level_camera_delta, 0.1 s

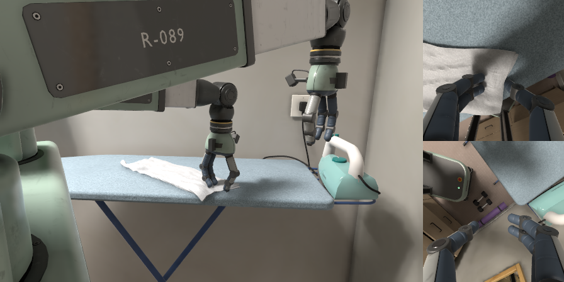R 230 119 596, -1 100 0, 65 0 76, 50, tips 0 -34 145, 12 33 146, -12 33 147. L 23 285 737, -2 100 2, 75 3 -66, 33, tips 0 27 146, 12 -23 147, -12 -23 146. Camera 1182, 0 22 98, 100 -1 0

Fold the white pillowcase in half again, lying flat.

R500500500500500500501t500500500i500500500m500500500 L496502504500500501490t500494500i500505500m500504500
